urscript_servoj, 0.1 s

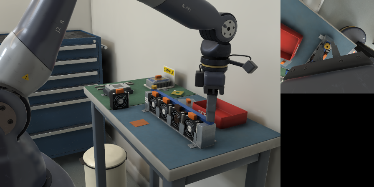R joints 20 39 77 0 64 36, 522 -174 91, -1 0 -100, -83 -55 1, 27. Torso joints 478. Base. Camera -90 -528 382, 67 67 -32, 71 -71 0
servoj([0.3566, 0.6869, 1.3472, -0.0079, 1.1150, 0.6321])
rq_move(192)
set_torso([0.478])
set_base([0.000, 0.000, 0.0000])

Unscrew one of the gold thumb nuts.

servoj([0.3565, 0.6863, 1.3502, -0.0067, 1.1071, 1.1187])
